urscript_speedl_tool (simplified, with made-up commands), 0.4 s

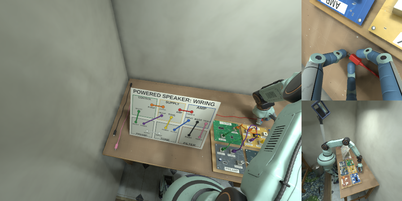R 696 737 331, 51 85 -13, -82 53 20, 25, tips 0 -21 146, 18 9 145, -18 9 145. Base. Camera 754, 0 84 54, 100 0 0

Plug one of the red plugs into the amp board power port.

speedl(in_tool([0.001, -0.009, -0.013, 0.00, 0.00, 0.00]), a=5)
rq_move(191)
set_thumb([0.000, 0.000, 0.000])
set_index([0.002, 0.002, 0.000])
set_middle([-0.004, 0.005, 0.001])
set_base([0.000, 0.000, 0.000])
